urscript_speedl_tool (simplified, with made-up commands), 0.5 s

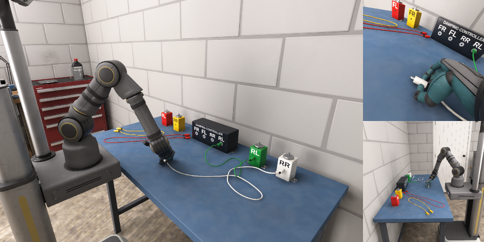R -91 527 871, -32 91 28, 65 0 76, 3, tips 15 27 90, 16 48 91, 6 37 59. Base. Camera 526, -1 34 94, 100 2 0

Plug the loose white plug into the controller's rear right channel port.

speedl(in_tool([0.025, 0.003, -0.057, -0.01, 0.01, 0.04]), a=5)
rq_move(255)
set_thumb([0.000, 0.002, -0.002])
set_index([0.000, -0.002, 0.000])
set_middle([0.000, 0.000, -0.006])
set_base([0.000, 0.000, 0.000])
